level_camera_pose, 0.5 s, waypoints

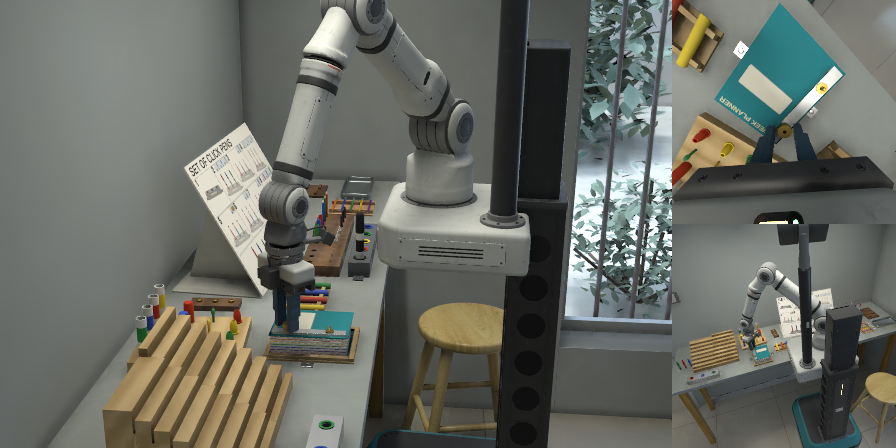R -91 682 1477, 0 100 0, 63 0 -77, 26. Base. Camera 1531, 0 32 95, 100 0 0
R477671619500600500563500423026 B500500500

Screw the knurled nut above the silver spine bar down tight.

R477671619500600500555500416000
